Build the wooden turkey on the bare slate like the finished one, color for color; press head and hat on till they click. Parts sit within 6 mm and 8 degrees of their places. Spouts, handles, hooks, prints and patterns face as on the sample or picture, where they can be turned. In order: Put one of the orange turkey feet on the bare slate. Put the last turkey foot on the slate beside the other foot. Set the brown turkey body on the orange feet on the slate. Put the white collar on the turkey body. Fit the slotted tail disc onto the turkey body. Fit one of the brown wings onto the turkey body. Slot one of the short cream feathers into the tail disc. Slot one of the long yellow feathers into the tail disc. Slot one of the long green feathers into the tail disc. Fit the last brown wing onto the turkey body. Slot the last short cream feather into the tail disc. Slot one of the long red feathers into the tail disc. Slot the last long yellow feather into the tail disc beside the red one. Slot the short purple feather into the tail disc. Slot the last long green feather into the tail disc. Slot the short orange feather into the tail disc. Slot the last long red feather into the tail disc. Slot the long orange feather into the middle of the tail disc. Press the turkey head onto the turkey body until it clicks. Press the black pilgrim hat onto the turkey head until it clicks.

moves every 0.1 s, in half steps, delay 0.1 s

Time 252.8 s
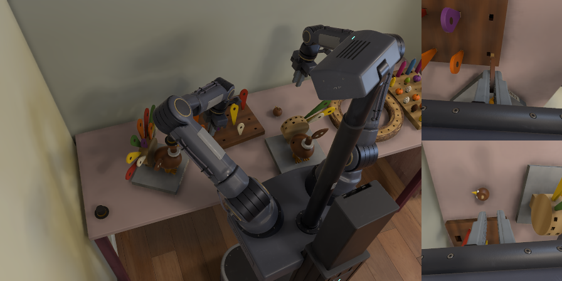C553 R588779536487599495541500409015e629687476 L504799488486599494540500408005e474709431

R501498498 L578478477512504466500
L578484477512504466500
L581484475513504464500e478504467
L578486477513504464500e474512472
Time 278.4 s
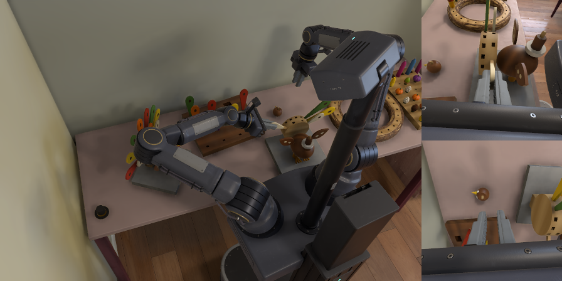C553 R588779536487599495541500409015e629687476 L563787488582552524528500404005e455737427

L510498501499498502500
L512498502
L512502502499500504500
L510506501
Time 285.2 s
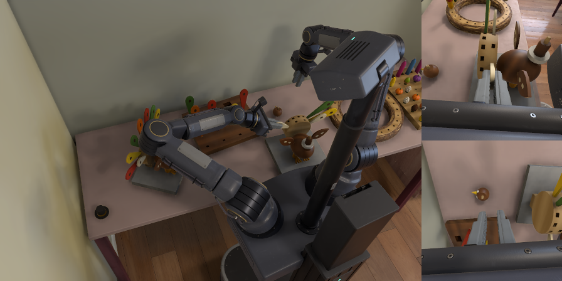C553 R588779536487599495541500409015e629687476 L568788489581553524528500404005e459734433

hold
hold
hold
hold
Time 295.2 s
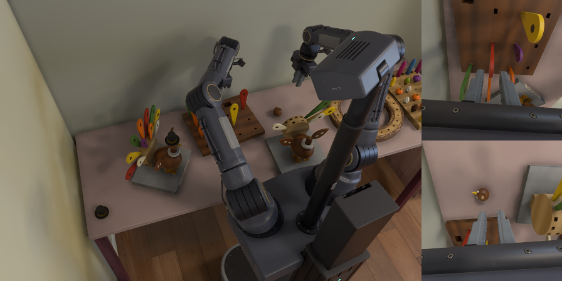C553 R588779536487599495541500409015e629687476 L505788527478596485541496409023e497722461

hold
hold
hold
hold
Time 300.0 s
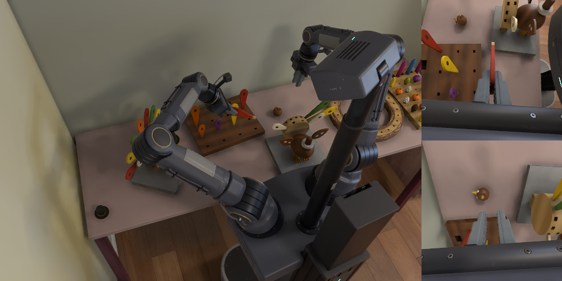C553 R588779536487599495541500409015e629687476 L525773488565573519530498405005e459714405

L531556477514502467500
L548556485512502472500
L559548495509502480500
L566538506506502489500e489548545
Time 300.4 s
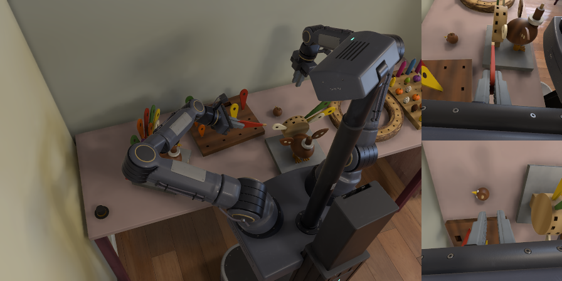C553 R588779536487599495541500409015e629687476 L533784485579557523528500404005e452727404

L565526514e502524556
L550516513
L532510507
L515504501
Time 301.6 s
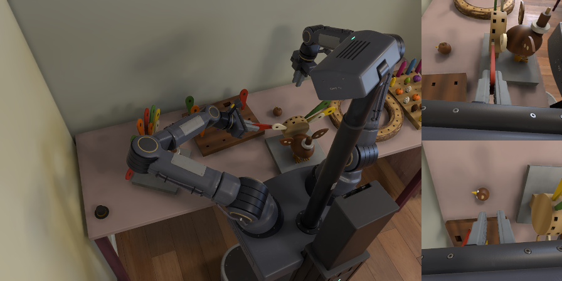C553 R588779536487599495541500409015e629687476 L546790488580555523528500404005e452733416

hold
L504496499
L508496501499500502500
L510498501
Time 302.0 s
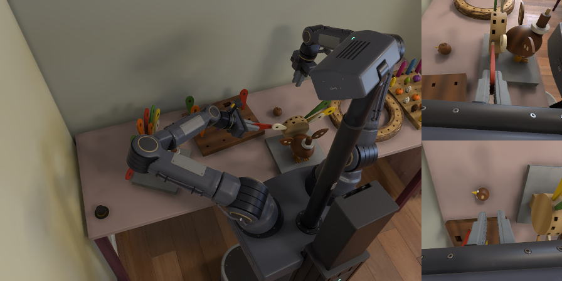C553 R588779536487599495541500409015e629687476 L546789488580555523528500404005e453732417

L510500501
L510502501
L510498501499500502500
L510494501499500504500
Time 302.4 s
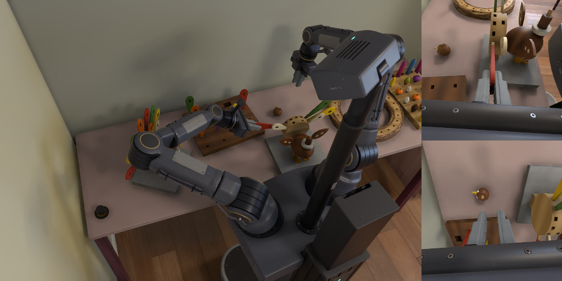C553 R588779536487599495541500409015e629687476 L549790489580556523528500404005e454731419

L510492501499500504500
L508494501499498504500
L508494501499498504500
L511494500499500504500
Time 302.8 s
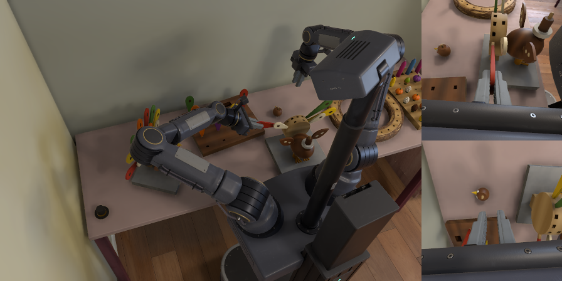C553 R588779536487599495541500409015e629687476 L550788489578558523528500404005e456727420

L512498502
L512502502
L514504503
L514504503
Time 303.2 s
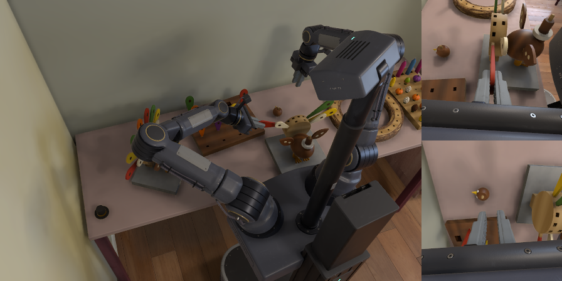C553 R588779536487599495541500409015e629687476 L552788490578559522528500404005e457726422

L516504502
L518506502
L518506502
L516506503
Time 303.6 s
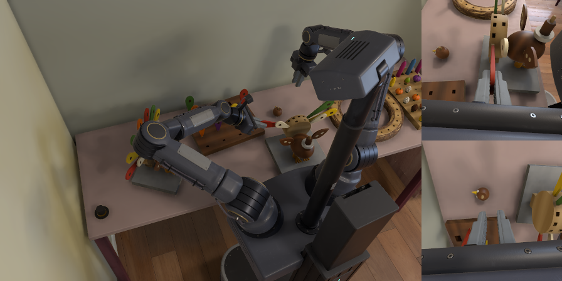C553 R588779536487599495541500409015e629687476 L554789490578559523528500404005e458726424

L516506503
hold
hold
L511504500
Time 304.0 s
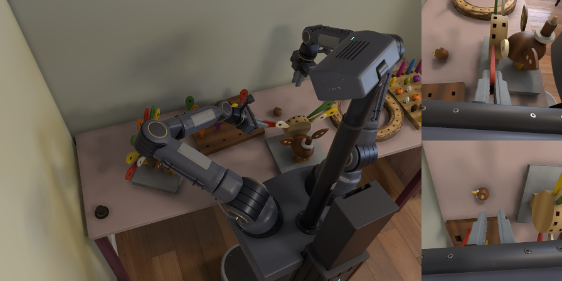C553 R588779536487599495541500409015e629687476 L555789491578559522528500404005e458726425

hold
hold
hold
hold
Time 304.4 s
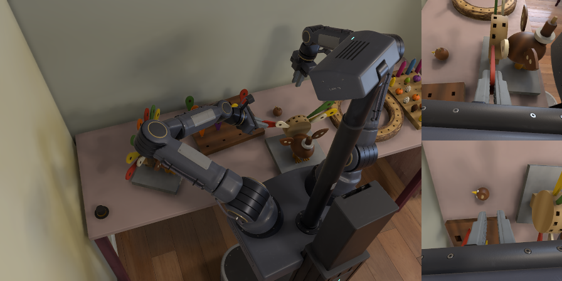C553 R588779536487599495541500409015e629687477 L555789490578559523528500404005e458726425

hold
hold
hold
hold
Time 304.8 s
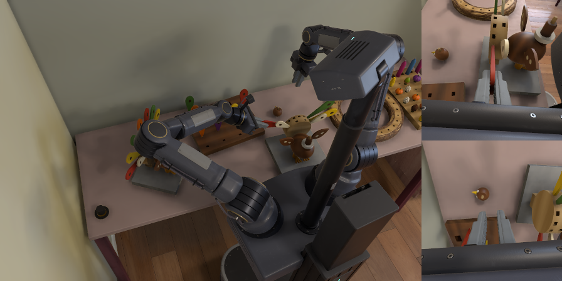C553 R588779536487599495541500409015e629687477 L555789491578559523528500404005e458726425

hold
hold
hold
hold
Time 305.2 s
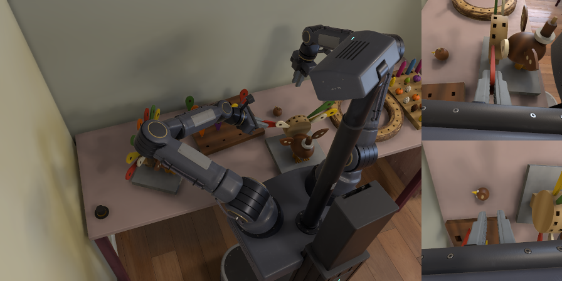C553 R588779536487599495541500409015e629687477 L555789491578559523528500404005e458726425

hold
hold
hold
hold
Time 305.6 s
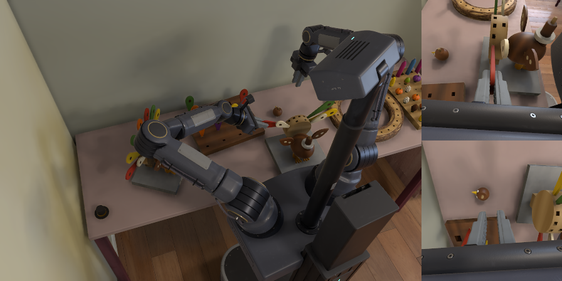C553 R588779536487599495541500409015e629687477 L555789491578559523528500404005e458726425

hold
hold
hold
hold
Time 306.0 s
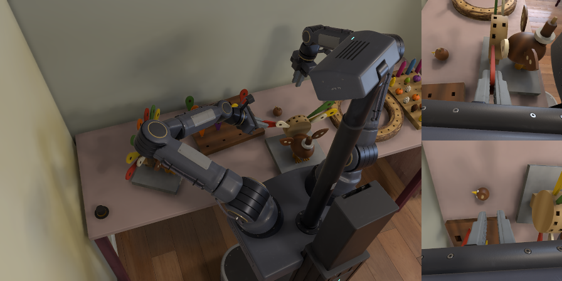C553 R588779536487599495541500409015e629687477 L555789491578558523528500404005e458726425

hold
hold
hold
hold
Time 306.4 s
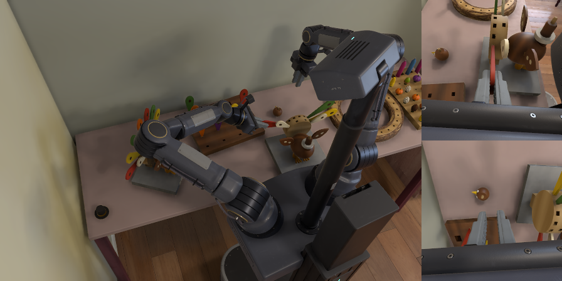C553 R588779536487599495541500409015e629687477 L555789491578558523528500404005e458727425

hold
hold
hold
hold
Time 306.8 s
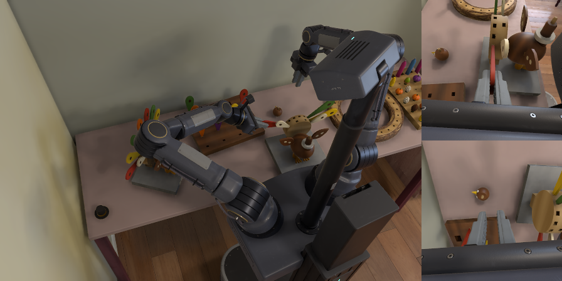C553 R588779536487599495541500409015e629687477 L555789491578558523528500404005e458727425

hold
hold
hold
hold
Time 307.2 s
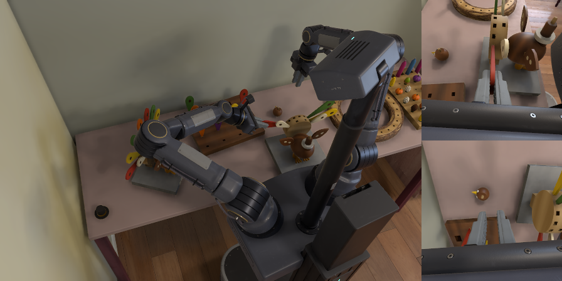C553 R588779536487599495541500409015e629687477 L555789491578558523528500404005e458727425

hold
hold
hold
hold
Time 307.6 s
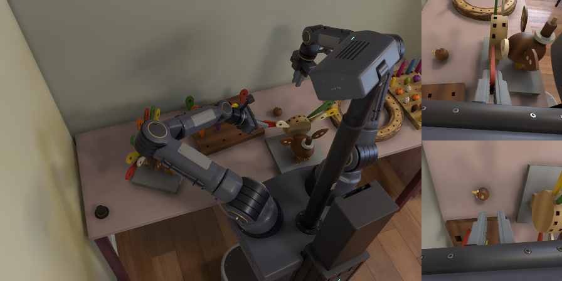C553 R588779536487599495541500409015e629687477 L555789491578558523528500404005e458727425

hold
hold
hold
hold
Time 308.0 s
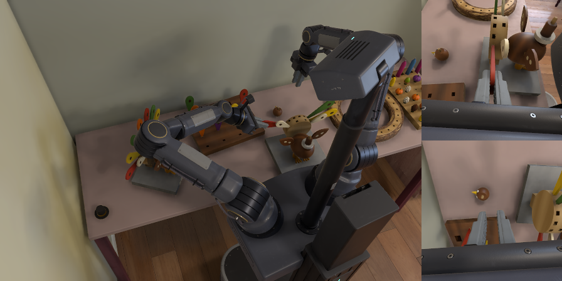C553 R588779536487599495541500409015e629687477 L555789491578558523528500404005e458727425

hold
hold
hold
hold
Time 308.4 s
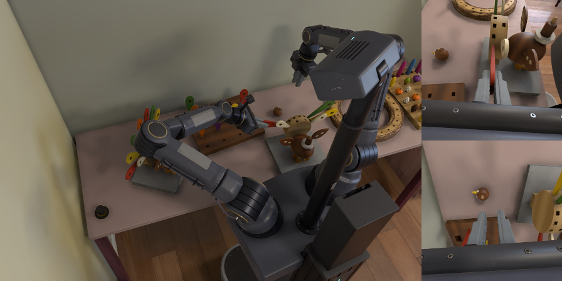C553 R588779536487599495541500409015e629687477 L555789491578558523528500404005e458727425

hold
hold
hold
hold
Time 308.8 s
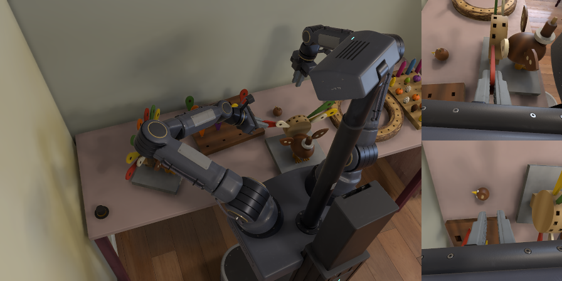C553 R588779536487599495541500409015e629687477 L555789491578558523528500404005e458727425

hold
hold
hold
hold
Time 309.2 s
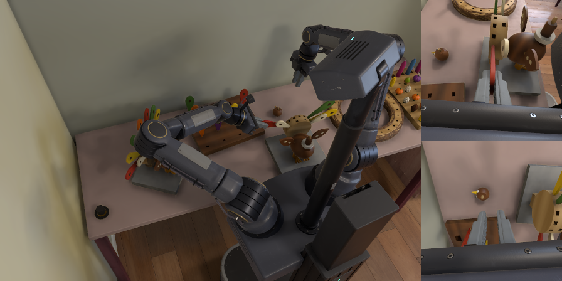C553 R588779536487599495541500409015e629687477 L555789491578558523528500404005e458727425

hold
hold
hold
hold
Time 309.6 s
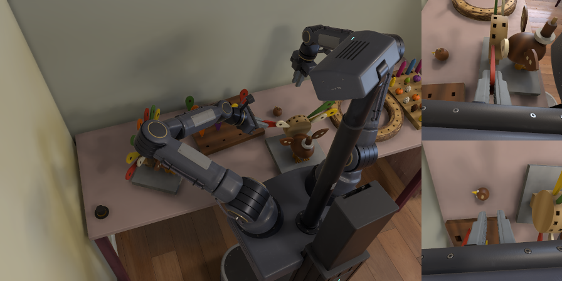C553 R588779536487599495541500409015e629687477 L555789491578558523528500404005e458727425

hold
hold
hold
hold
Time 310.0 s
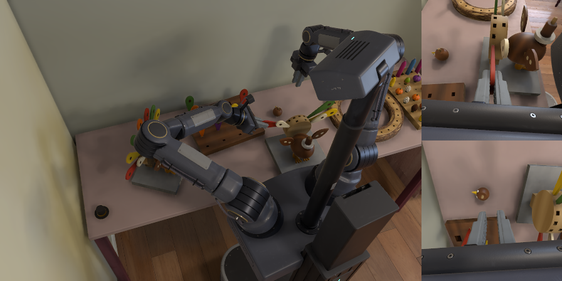C553 R588779536487599495541500409015e629687477 L555789491578558523528500404005e458727425

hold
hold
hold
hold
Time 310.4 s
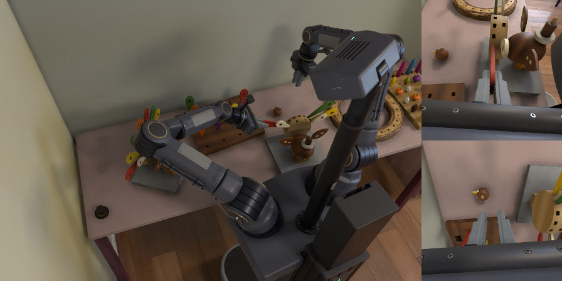C553 R588779536487599495541500409015e629687477 L555789491578558523528500404005e458727425

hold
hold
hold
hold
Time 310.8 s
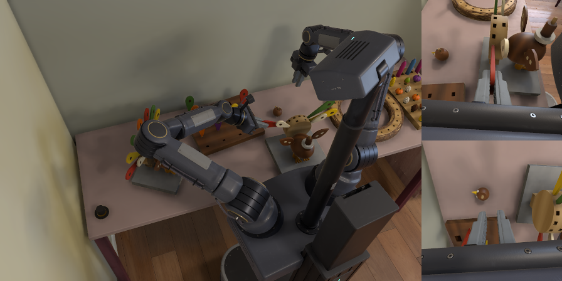C553 R588779536487599495541500409015e629687477 L555789491578558523528500404005e458727425

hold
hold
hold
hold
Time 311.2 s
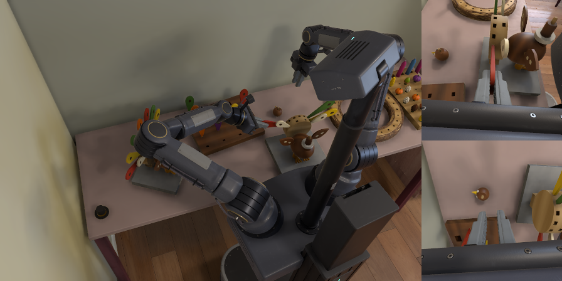C553 R588779536487599495541500409015e629687477 L555789491578558523528500404005e458727425

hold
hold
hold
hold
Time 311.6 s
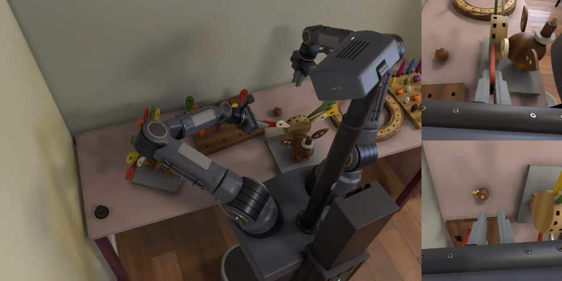C553 R588779536487599495541500409015e629687477 L555789491578558523528500404005e458727425

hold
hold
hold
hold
